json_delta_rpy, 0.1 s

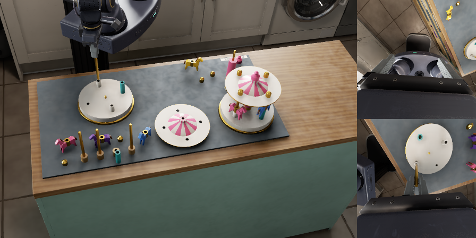R 193 -441 211, 0 0 -100, 35 -94 0, 9. L 304 55 423, 0 0 -100, 0 -100 0, 110. Base. Camera 919 -1418 1276, -24 60 -76, 90 42 6

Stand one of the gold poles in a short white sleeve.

{"right": {"position": {"x": 0.4, "y": -0.1, "z": -2.7}, "grip": 0.00}}
